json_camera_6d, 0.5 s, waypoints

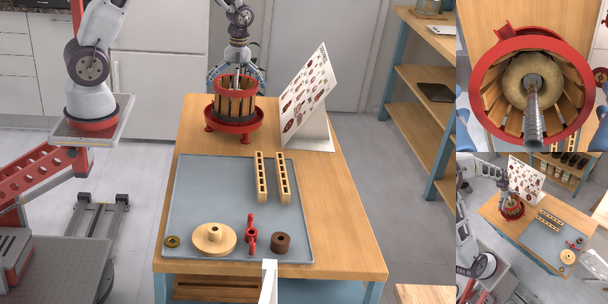R 27 -239 1664, -5 85 52, 100 4 3, 126, tips 19 -96 131, 18 97 132, -18 97 132, -18 -96 133. Base. Camera 859, 5 -85 -53
{"arm": {"position": [0.027, -0.239, 1.664], "rotation": [0.000, -0.524, 0.852, 0.999, 0.042, 0.025], "gripper": 0.126, "thumb": [0.019, -0.096, 0.131], "index": [0.018, 0.097, 0.132], "middle": [-0.018, 0.097, 0.132], "ring": [-0.018, -0.096, 0.133]}, "base": [0.000, 0.000, 0.000]}

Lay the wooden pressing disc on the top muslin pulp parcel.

{"arm": {"position": [0.028, -0.269, 1.624], "rotation": [0.000, -0.524, 0.852, 0.999, 0.042, 0.025], "gripper": 0.126, "thumb": [0.018, -0.089, 0.137], "index": [0.018, 0.088, 0.137], "middle": [-0.018, 0.088, 0.138], "ring": [-0.018, -0.088, 0.138]}, "base": [0.000, 0.000, 0.000]}
